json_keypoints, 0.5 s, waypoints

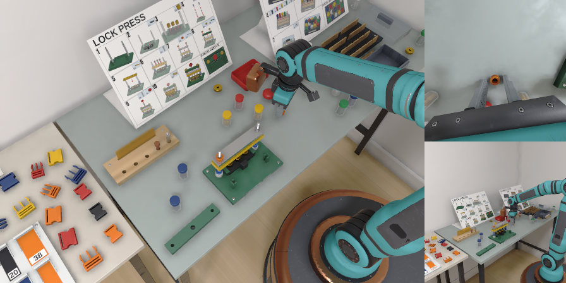R 450 -206 21, 0 0 -100, 0 100 0, 34. Camera 304 525 949, 26 -47 -84, -88 -48 0
{"arm": {"points": [450.7, -205.8, 140.9, 450.2, -232.6, 20.9, 450.4, -179.0, 20.9]}}

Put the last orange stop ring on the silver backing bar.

{"arm": {"points": [450.3, -205.7, 133.7, 450.0, -215.8, 13.7, 450.1, -195.8, 13.7]}}
